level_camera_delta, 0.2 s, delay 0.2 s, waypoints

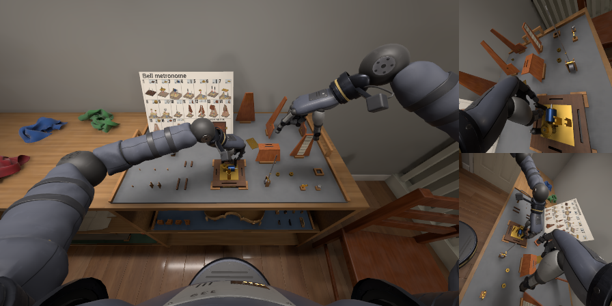R 199 326 350, 0 100 0, -96 0 28, 67, tips 15 -10 124, 15 99 125, 6 44 74, -10 40 66, -21 39 60. L 24 508 393, 2 100 1, -86 2 -51, 7, tips 15 -31 124, 15 -63 125, 7 -43 71, -10 -40 63, -21 -39 57. Base. Head 0 50. Camera 1411, 0 77 64, 100 0 0

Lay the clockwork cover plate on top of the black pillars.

R488532528500541500473t500519492i501481486m500500500r500500500l500500500 L440445505521511511501t500500500i500499500m500500502r500500501l500500501 B500500500 E501500
